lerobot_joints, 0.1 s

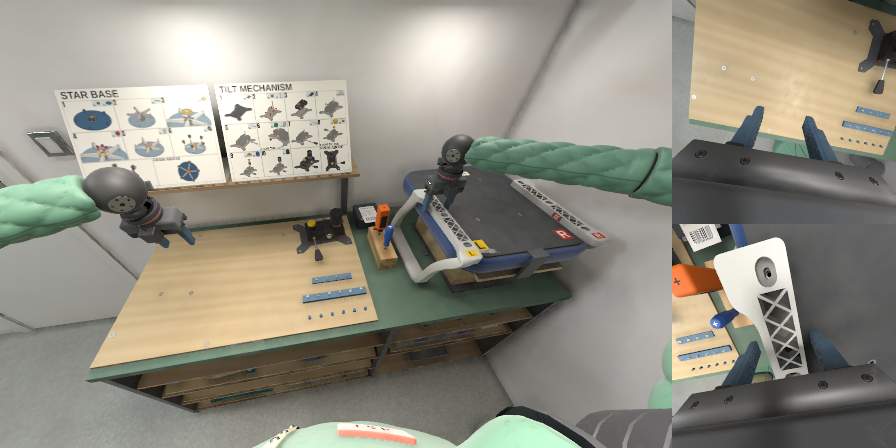R joints 96 66 -105 109 89 -80 39, 715 -417 1033, 0 0 -100, 6 -100 0, 70. L joints 95 78 -99 134 74 -79 62, 590 373 1081, 25 2 -97, 7 -100 0, 55. Torso joints 764. Base. Head -6 43. Camera 144 -8 1528, 72 -7 -69, -10 -100 0
{"right_j1.pos": 96.3, "right_j2.pos": 66.4, "right_j3.pos": -105.2, "right_j4.pos": 109.4, "right_j5.pos": 88.9, "right_j6.pos": -79.8, "right_j7.pos": 39.3, "right_grip.pos": 63, "left_j1.pos": 94.8, "left_j2.pos": 77.8, "left_j3.pos": -99.1, "left_j4.pos": 134.1, "left_j5.pos": 74.3, "left_j6.pos": -78.8, "left_j7.pos": 61.9, "left_grip.pos": 50, "t1.pos": 764.3, "forward.pos": 0.0, "left.pos": 0.0, "turn_left.pos": 0.0, "pan.pos": -5.7, "tilt.pos": 42.9}

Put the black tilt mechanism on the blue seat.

{"right_j1.pos": 96.5, "right_j2.pos": 66.5, "right_j3.pos": -105.1, "right_j4.pos": 109.6, "right_j5.pos": 89.0, "right_j6.pos": -80.0, "right_j7.pos": 39.3, "right_grip.pos": 63, "left_j1.pos": 94.9, "left_j2.pos": 77.8, "left_j3.pos": -99.0, "left_j4.pos": 134.1, "left_j5.pos": 74.3, "left_j6.pos": -78.8, "left_j7.pos": 61.9, "left_grip.pos": 50, "t1.pos": 764.3, "forward.pos": 0.0, "left.pos": 0.0, "turn_left.pos": 0.0, "pan.pos": -5.7, "tilt.pos": 42.9}
